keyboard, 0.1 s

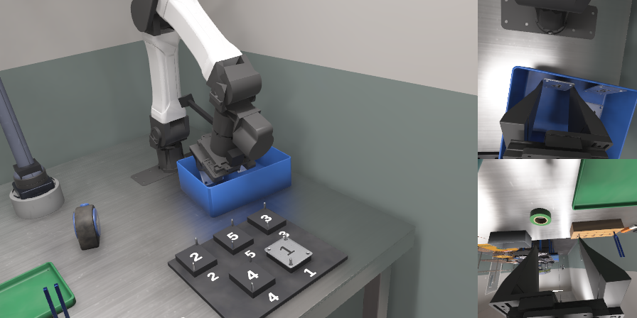R -511 354 361, 44 77 -47, 68 6 73, 75. L -99 422 835, -21 91 35, 84 -1 54, 50. Camera 476, -4 45 89, 100 8 0

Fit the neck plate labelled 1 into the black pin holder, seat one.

L> f1 x10
